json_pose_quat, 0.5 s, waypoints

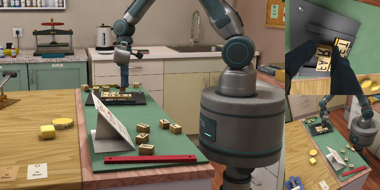R 442 -251 82, 5 19 -98, 24 95 19, 38. Base. Camera 817 1267 429, -28 -93 -24, -96 29 0
{"arm": {"position": [0.442, -0.251, 0.082], "rotation": [0.013, 0.124, 0.988, 0.096], "gripper": 0.038}, "base": [0.000, 0.000, 0.000]}

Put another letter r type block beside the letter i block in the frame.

{"arm": {"position": [0.441, -0.251, 0.080], "rotation": [0.013, 0.120, 0.988, 0.097], "gripper": 0.032}}
